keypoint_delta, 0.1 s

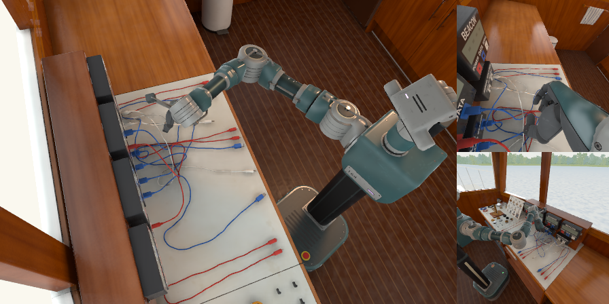R -127 963 595, -38 91 -15, 12 21 97, 12, tips 18 28 106, 17 66 108, 6 43 74, -10 40 66, -22 39 59. Base. Camera 1985, 7 89 46, 100 -8 0

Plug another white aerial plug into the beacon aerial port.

R509503509496502510510504506t500500500i500500500m500501499r500500500l500500500 B500500500
